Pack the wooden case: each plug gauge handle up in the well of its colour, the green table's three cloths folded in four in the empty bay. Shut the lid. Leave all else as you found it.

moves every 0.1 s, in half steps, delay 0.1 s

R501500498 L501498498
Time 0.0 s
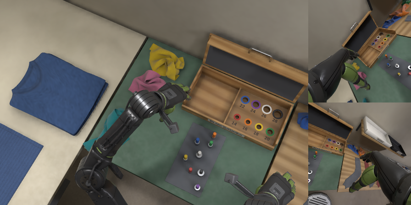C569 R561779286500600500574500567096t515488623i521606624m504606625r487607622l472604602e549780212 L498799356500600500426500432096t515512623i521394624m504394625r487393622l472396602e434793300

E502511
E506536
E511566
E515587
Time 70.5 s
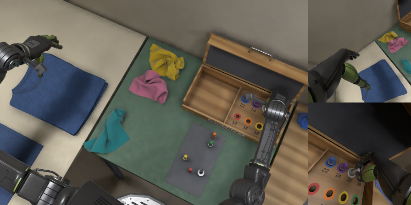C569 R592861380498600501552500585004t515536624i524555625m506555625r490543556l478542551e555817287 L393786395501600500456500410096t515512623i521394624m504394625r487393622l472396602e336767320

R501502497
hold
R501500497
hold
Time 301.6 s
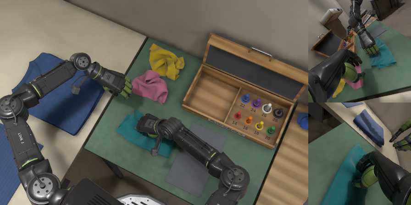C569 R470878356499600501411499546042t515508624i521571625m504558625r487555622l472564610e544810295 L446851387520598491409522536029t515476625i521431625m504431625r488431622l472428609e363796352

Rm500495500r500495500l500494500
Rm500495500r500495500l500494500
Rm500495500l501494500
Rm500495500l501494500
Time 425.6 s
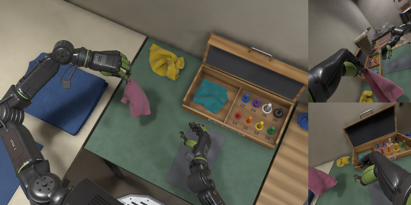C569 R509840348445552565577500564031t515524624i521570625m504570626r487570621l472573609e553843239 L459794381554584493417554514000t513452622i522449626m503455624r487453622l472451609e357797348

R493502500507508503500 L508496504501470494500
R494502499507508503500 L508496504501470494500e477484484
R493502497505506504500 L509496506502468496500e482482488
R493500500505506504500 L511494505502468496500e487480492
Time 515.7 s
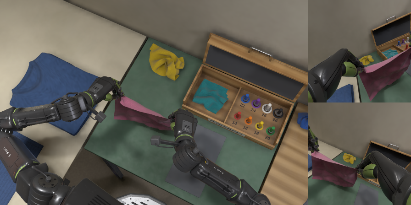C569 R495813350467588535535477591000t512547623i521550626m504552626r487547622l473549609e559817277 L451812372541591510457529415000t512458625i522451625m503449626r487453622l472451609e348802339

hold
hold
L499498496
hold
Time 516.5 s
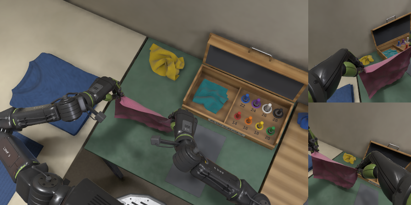C569 R495813350467588535535477591000t512547623i521550626m504552626r487547622l473549609e559817277 L451812372541591510457529415000t512458625i522451625m503449626r487453622l472451609e348802339

hold
hold
hold
hold
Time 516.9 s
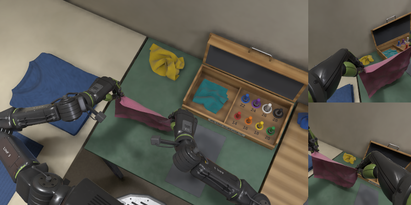C569 R495813350467588535535477591000t512547623i521550626m504552626r487547622l473549609e559817277 L451812372541591510457529415000t512458625i522451625m503449626r487453622l472451609e348802339

hold
hold
hold
hold
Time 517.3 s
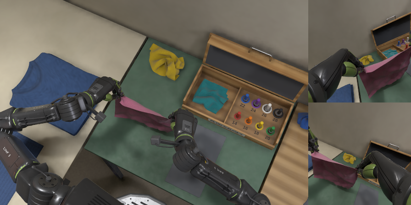C569 R495813350467588535535477591000t512547623i521550626m504552626r487547622l473549609e559817277 L451812372541591510457529415000t512458625i522451625m503449626r487453622l472451609e348802339

hold
hold
hold
hold
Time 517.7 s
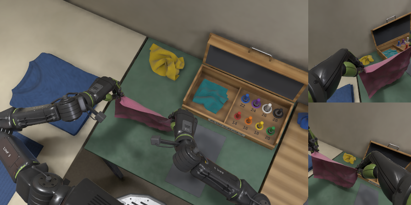C569 R495813350467588535535477591000t512547623i521550626m504552626r487547622l473549609e559817277 L451812372541591510457529415000t512458625i522451625m503449626r487453622l472451609e348802339

hold
hold
hold
hold
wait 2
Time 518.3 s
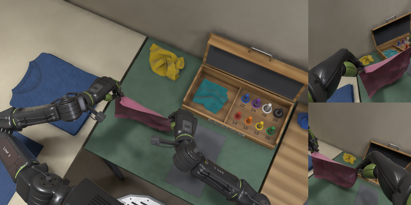C569 R495813350467588535535477591000t512547623i521550626m504552626r487547622l473549609e559817277 L451812372541591510457529415000t512458625i522451625m503449626r487453622l472451609e348802339

hold
hold
hold
hold
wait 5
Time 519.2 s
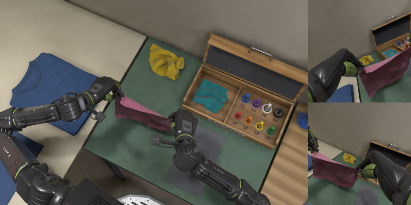C569 R495813350467588535535477591000t512547623i521550626m504552626r487547622l473549609e559817277 L451812372541591510457529415000t512458625i522451625m503449626r487453622l472451609e348802339

hold
hold
hold
hold
hold
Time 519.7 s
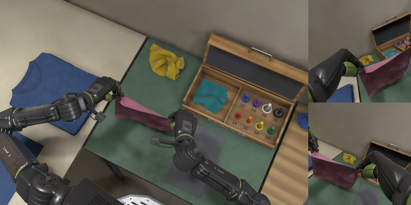C569 R495813350467588535535477591000t512547623i521550626m504552626r487547622l473549609e559817277 L451812372541591510457529415000t512458625i522451625m503449626r487453622l472451609e348802339

hold
hold
hold
hold
hold
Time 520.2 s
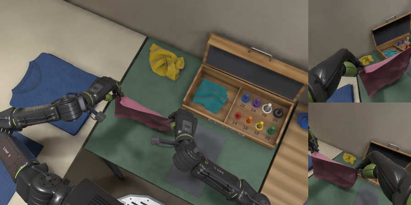C569 R495813350467588535535477591000t512547623i521550626m504552626r487547622l473549609e559817277 L451812372541591510457529415000t512458625i522451625m503449626r487453622l472451609e348802339

hold
hold
hold
hold
hold
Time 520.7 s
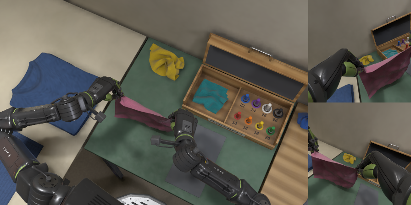C569 R495813350467588535535477591000t512547623i521550626m504552626r487547622l473549609e559817277 L451812372541591510457529415000t512458625i522451625m503449626r487453622l472451609e348802339

hold
hold
hold
hold
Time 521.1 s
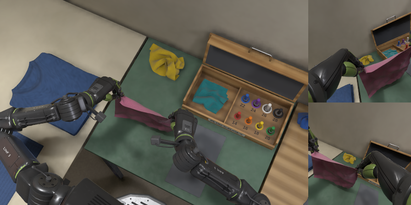C569 R495813350467588535535477591000t512547623i521550626m504552626r487547622l473549609e559817277 L451812372541591510457529415000t512458625i522451625m503449626r487453622l472451609e348802339

hold
hold
hold
hold
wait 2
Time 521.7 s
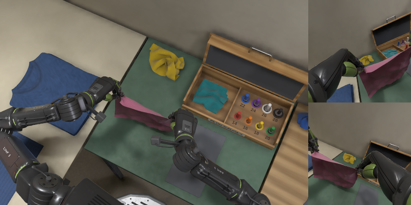C569 R495813350467588535535477591000t512547623i521550626m504552626r487547622l473549609e559817277 L451812372541591510457529415000t512458625i522451625m503449626r487453622l472451609e348802339

hold
hold
hold
hold
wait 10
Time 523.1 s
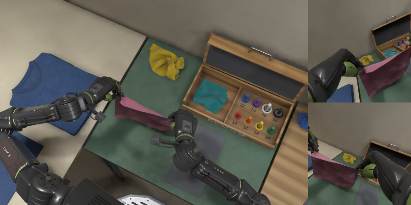C569 R495813350467588535535477591000t512547623i521550626m504552626r487547622l473549609e559817277 L451812372541591510457529415000t512458625i522451625m503449626r487453622l472451609e348802339

hold
hold
hold
hold
hold
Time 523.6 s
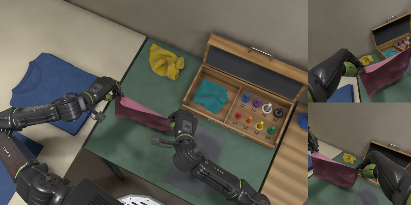C569 R495813350467588535535477591000t512547623i521550626m504552626r487547622l473549609e559817277 L451812372541591510457529415000t512458625i522451625m503449626r487453622l472451609e348802339

hold
hold
hold
hold
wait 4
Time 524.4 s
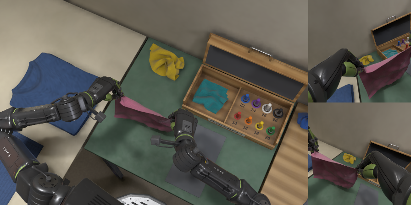C569 R495813350467588535535477591000t512547623i521550626m504552626r487547622l473549609e559817277 L451812372541591510457529415000t512458624i522451625m503449626r487453622l472451609e348802339

hold
hold
hold
hold
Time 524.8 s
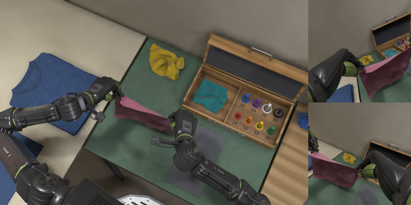C569 R495813350467588535535477591000t512547623i521550626m504552626r487547622l473549609e559817277 L451812372541591510457529415000t512458624i522451625m503449626r487453622l472451609e348802339

hold
hold
hold
hold
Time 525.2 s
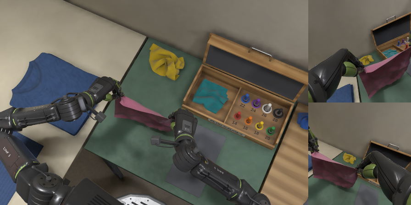C569 R495813350467588535535477591000t512547623i521550626m504552626r487547622l473549609e559817277 L451812372541591510457529415000t512458624i522451625m503449626r487453622l472451609e348802339

hold
hold
hold
hold
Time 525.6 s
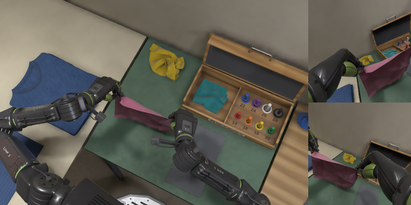C569 R495813350467588535535477591000t512547623i521550626m504552626r487547622l473549609e559817277 L451812372541591510457529415000t512458624i522451625m503449626r487453622l472451609e348802339

hold
hold
hold
hold
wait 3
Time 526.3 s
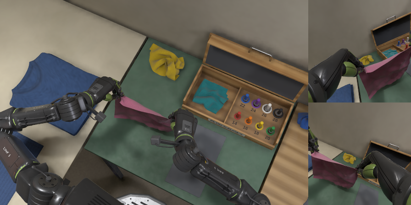C569 R495813350467588535535477591000t512547623i521550626m504552626r487547622l473549609e559817277 L451812372541591510457529415000t512458624i522451625m503449626r487453622l472451609e348802339

hold
hold
hold
hold
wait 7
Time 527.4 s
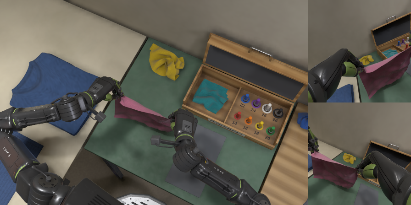C569 R495813350467588535535477591000t512547623i521550626m504552626r487547622l473549609e559817277 L451812372541591510457529415000t512458624i522451625m503449626r487453622l472451609e348802339

hold
hold
hold
hold
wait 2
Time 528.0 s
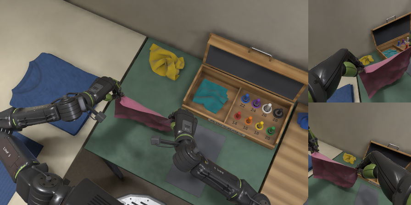C569 R495813350467588535535477591000t512547623i521550626m504552626r487547622l473549609e559817277 L451812372541591510457529415000t512458624i522451625m503449626r487453622l472451609e348802339

hold
hold
hold
hold
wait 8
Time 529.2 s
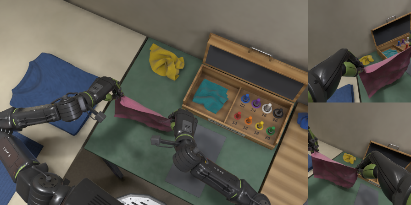C569 R495813350467588535535477591000t512547623i521550626m504552626r487547622l473549609e559817277 L451812372541591510457529415000t512458624i522451625m503449626r487453622l472451609e348802339

hold
hold
hold
hold
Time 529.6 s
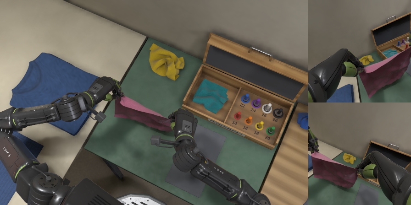C569 R495813350467588535535477591000t512547623i521550626m504552626r487547622l473549609e559817277 L451812372541591510457529415000t512458624i522451625m503449626r487453622l472451609e348802339

hold
hold
hold
hold
hold
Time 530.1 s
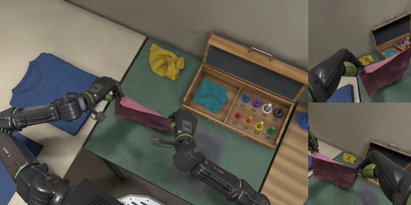C569 R495813350467588535535477591000t512547623i521550626m504552626r487547622l473549609e559817277 L451812372541591510457529415000t512458624i522451625m503449626r487453622l472451609e348802339

hold
hold
hold
hold
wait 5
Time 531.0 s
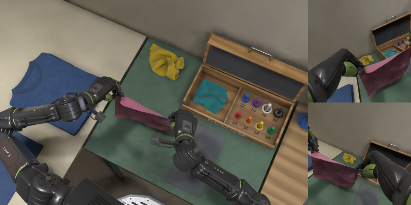C569 R495813350467588535535477591000t512547623i521550626m504552626r487547622l473549609e559817277 L451812372541591510457529415000t512458624i522451625m503449626r487453622l472451609e348802339

hold
hold
hold
hold
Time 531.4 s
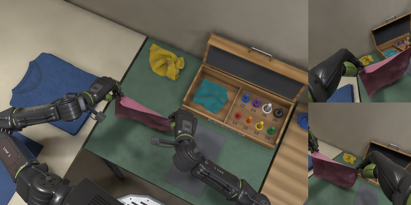C569 R495813350467588535535477591000t512547623i521550626m504552626r487547622l473549609e559817277 L451812372541591510457529415000t512458624i522451625m503449626r487453622l472451609e348802339

hold
hold
hold
hold
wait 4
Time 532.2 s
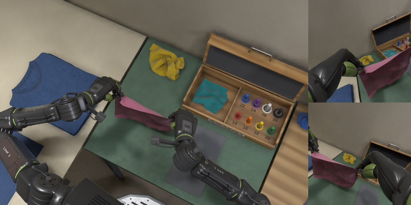C569 R495813350467588535535477591000t512547623i521550626m504552626r487547622l473549609e559817277 L451812372541591510457529415000t512458624i522451625m503449626r487453622l472451609e348802339

hold
hold
hold
hold
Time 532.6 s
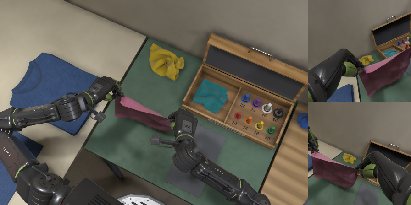C569 R495813350467588535535477591000t512547623i521550626m504552626r487547622l473549609e559817277 L451812372541591510457529415000t512458624i522451625m503449626r487453622l472451609e348802339

hold
hold
hold
hold
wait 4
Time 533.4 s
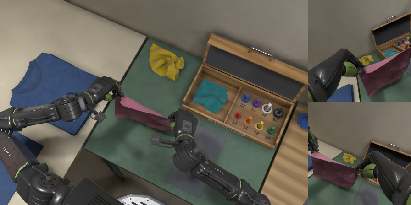C569 R495813350467588535535477591000t512547623i521550626m504552626r487547622l473549609e559817277 L451812372541591510457529415000t512458624i522451625m503449626r487453622l472451609e348802339

hold
hold
hold
hold
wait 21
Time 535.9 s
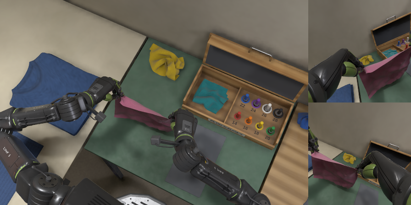C569 R495813350467588535535477591000t512547623i521550626m504552626r487547622l473549609e559817277 L451812372541591510457529415000t512458624i522451625m503449626r487453622l472451609e348802339

hold
hold
hold
hold
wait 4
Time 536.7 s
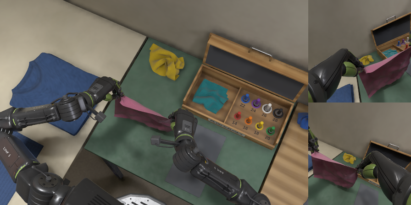C569 R495813350467588535535477591000t512547623i521550626m504552626r487547622l473549609e559817277 L451812372541591510457529415000t512458624i522451625m503449626r487453622l472451609e348802339

hold
hold
hold
hold
hold
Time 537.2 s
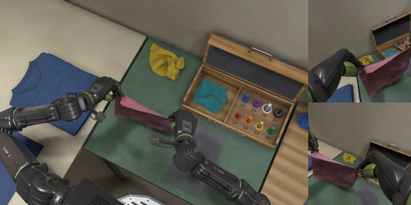C569 R495813350467588535535477591000t512547623i521550626m504552626r487547622l473549609e559817277 L451812372541591510457529415000t512458624i522451625m503449626r487453622l472451609e348802339

hold
hold
hold
hold
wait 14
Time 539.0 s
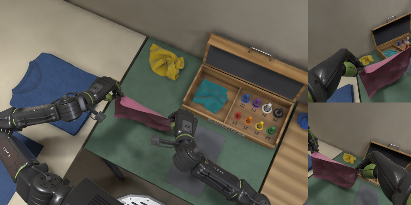C569 R495813350467588535535477591000t512547623i521550626m504552626r487547622l473549609e559817277 L451812372541591510457529415000t512458624i522451625m503448626r487453622l472451609e348802339

hold
hold
hold
hold
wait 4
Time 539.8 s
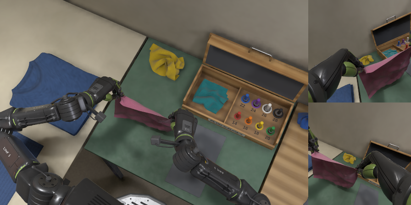C569 R495813350467588535535477591000t512547623i521550626m504552626r487547622l473549609e559817277 L451812372541591510457529415000t512458624i522451625m503448626r487453622l472451609e348802339

hold
hold
hold
hold
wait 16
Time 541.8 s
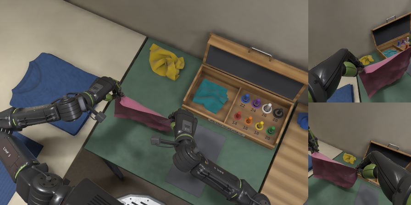C569 R495813350467588535535477591000t512547623i521550626m504552626r487547622l473549609e559817277 L451812372541591510457529415000t512458624i522451625m503448626r487453622l472451609e348802339

hold
hold
hold
hold
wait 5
